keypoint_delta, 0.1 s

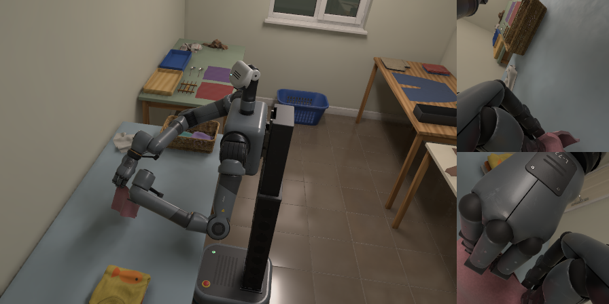R -378 1093 1261, -41 91 7, -19 -1 -98, 0, tips 16 35 124, 24 50 125, 6 50 126, -13 47 121. L -299 1125 1243, -41 91 7, -12 2 -99, 1, tips 16 -33 124, 24 -50 125, 6 -51 126, -13 -49 121. Base. Camera 2098, 5 57 82, 100 -9 0

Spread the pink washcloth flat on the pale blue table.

R511499497482491503482491503t504530487i499483492m500488494r500500500 L510507497481491507480491498t504469487i498519491m500511494r501501500 B500500500
